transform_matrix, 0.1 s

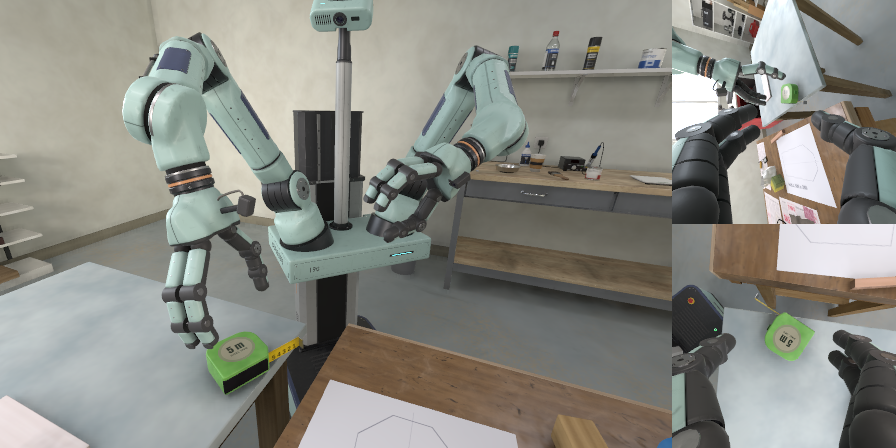R 560 -433 115, 20 19 -96, 76 -65 3, 128, tips 0 -76 176, 15 74 178, -15 74 178. L 543 -161 219, 1 -86 -52, -27 50 -83, 70, tips 0 48 177, 15 -45 178, -15 -45 178. Camera 1002 -450 395, -87 36 -34, 38 92 1
right matrix: 0.623 0.756 0.200 0.560 0.732 -0.654 0.191 -0.433 0.276 0.028 -0.961 0.115; gripper: 0.128; thumb: 0.000 -0.076 0.176; index: 0.015 0.074 0.178; middle: -0.015 0.074 0.178
left matrix: -0.964 -0.266 0.012 0.543 -0.147 0.496 -0.856 -0.161 0.222 -0.827 -0.517 0.219; gripper: 0.070; thumb: 0.000 0.048 0.177; index: 0.015 -0.045 0.178; middle: -0.015 -0.045 0.178

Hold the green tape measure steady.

right matrix: 0.631 0.765 0.133 0.576 0.760 -0.643 0.091 -0.428 0.156 0.044 -0.987 0.104; gripper: 0.129; thumb: 0.000 -0.077 0.177; index: 0.015 0.075 0.178; middle: -0.015 0.075 0.178
left matrix: -0.980 -0.197 0.024 0.543 -0.126 0.520 -0.845 -0.171 0.154 -0.831 -0.534 0.214; thumb: 0.000 0.047 0.177
